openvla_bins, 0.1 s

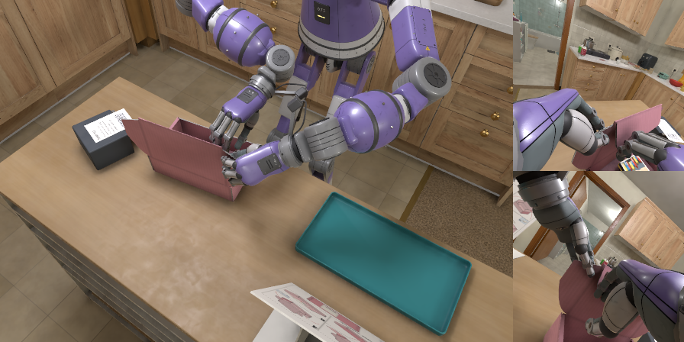R -57 -58 954, -34 83 44, -56 20 -80, 36, tips 15 21 124, 21 71 124, 4 73 125, -13 73 121. L -58 -23 890, -57 -5 82, 69 -57 44, 0, tips 20 -40 123, 23 -53 126, 6 -51 125, -12 -52 119. Base. Camera 864, 0 -62 -79

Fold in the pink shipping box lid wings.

127 128 127 128 128 128 105 128 128 128 128 128 128 128 128 128 128 128 128 128 127 128 128 133 134 0 128 128 128 128 128 128 128 128 128 128 128 128 128 128 128
